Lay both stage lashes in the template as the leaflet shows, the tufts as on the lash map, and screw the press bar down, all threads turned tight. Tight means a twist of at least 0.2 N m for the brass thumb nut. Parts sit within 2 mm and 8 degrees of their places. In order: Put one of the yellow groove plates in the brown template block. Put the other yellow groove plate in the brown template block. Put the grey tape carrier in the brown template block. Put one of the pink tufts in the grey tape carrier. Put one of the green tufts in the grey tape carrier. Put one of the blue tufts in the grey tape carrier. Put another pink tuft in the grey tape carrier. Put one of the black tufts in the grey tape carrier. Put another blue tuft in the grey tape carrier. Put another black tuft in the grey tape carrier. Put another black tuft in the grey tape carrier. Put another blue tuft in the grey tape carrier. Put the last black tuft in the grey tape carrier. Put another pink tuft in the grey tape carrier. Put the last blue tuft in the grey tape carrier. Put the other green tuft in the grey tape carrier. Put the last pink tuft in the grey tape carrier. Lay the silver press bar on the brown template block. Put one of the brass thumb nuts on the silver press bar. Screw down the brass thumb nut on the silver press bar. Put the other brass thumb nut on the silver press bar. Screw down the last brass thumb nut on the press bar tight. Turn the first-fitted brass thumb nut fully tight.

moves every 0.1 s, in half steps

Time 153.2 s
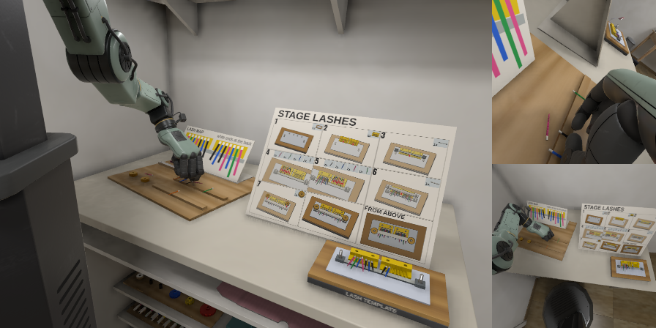C519 R457592472501600500577499436000t522543629i524570631m508552589r487548580e427501410

R503518504
R500508500
hold
hold
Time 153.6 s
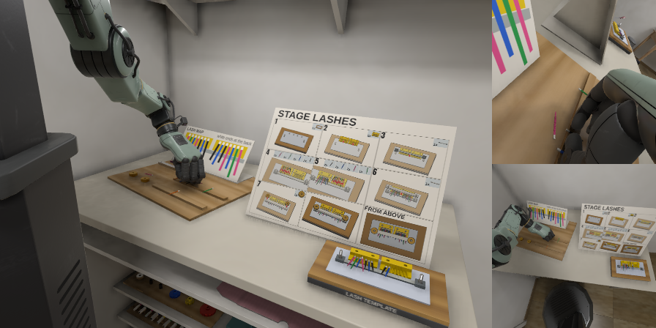C519 R457594473501600500576499436000t522543629i524570630m508552589r487548580e428499412

hold
R500502500t500502500i500499500
Rt500505500i500495500
R500502500
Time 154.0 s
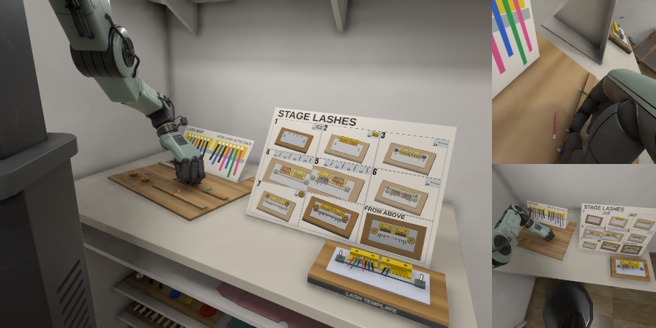C519 R457594473501600500576499436000t522545629i524568630m508552589r487548580e428500412

Rt500504500i500496500
Rt500504500i500497500
Rt500500499i500499500r500500499
Rt501501498i501498499m500500497r500500497
